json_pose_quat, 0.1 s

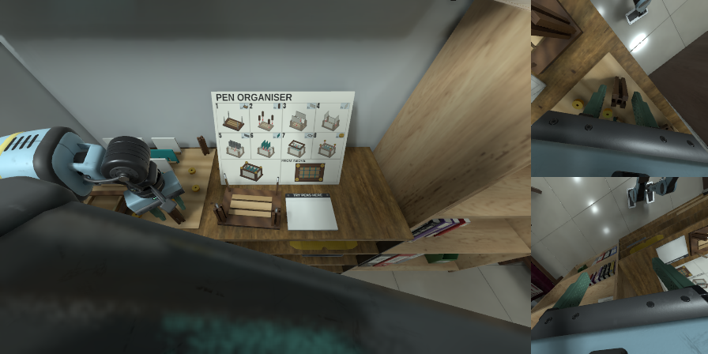R 290 -321 359, 0 0 -100, 0 100 0, 110. L 296 332 75, -1 0 -100, -77 63 1, 46. Base. Head 15 53. Camera 141 19 542, 58 15 -80, 26 -97 0
{"right": {"position": [0.290, -0.321, 0.359], "rotation": [0.000, 0.000, 1.000, 0.000], "gripper": 0.110}, "left": {"position": [0.296, 0.332, 0.075], "rotation": [0.003, 0.428, -0.904, -0.004], "gripper": 0.046}, "base": [0.000, 0.000, 0.000], "head": [0.260, 0.931]}

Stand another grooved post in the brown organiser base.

{"left": {"position": [0.296, 0.332, 0.074], "rotation": [0.003, 0.430, -0.903, -0.004]}}
